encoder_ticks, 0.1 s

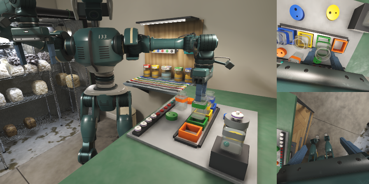R joints 114 36 -88 105 -66 100 -108, 398 -124 316, 0 0 -100, 0 -100 0, 110. L joints 61 89 -58 98 -91 92 64, 379 512 154, 1 0 -100, 82 -57 1, 46. Torso joints 438. Base. Camera 973 294 390, -94 -6 -34, -5 100 -3
3351,2463,1048,3247,1294,3190,815,110,2737,3055,1386,3159,1018,3092,2774,46,438,0,0,2048

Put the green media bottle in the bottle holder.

3351,2463,1048,3247,1294,3190,815,110,2728,3056,1380,3161,1016,3078,2776,40,438,0,0,2048
